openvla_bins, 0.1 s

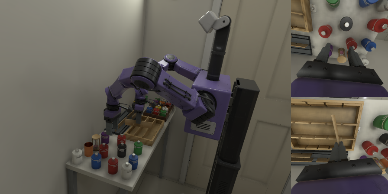R -43 148 1228, -9 93 36, -12 35 -93, 3. L -175 173 1057, -9 93 36, -36 30 -88, 57. Base. Camera 677, 9 -93 -36

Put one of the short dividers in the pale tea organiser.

130 133 128 128 137 132 0 128 128 128 128 128 128 155 128 128 128
